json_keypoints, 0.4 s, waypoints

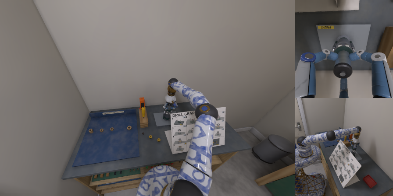R 635 -134 146, 0 0 -100, 50 87 0, 30, tips 0 -24 132, 19 11 132, -20 11 132. Base. Camera 26 139 753, 78 -11 -61, -13 -99 0
{"arm": {"points": [634.9, -134.7, 266.3, 622.3, -156.0, 146.2, 647.3, -112.8, 146.3], "thumb": [0.0, -24.0, 131.8], "index": [18.9, 10.6, 131.6], "middle": [-20.2, 11.5, 131.8]}, "base": [0.0, 0.0, 0.000]}

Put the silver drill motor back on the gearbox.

{"arm": {"points": [635.2, -134.7, 257.2, 626.3, -149.7, 137.1, 644.0, -119.1, 137.2], "thumb": [0.0, -12.1, 125.2], "index": [4.6, 2.1, 122.1], "middle": [-4.6, 1.5, 121.4]}, "base": [0.0, -0.2, 0.000]}
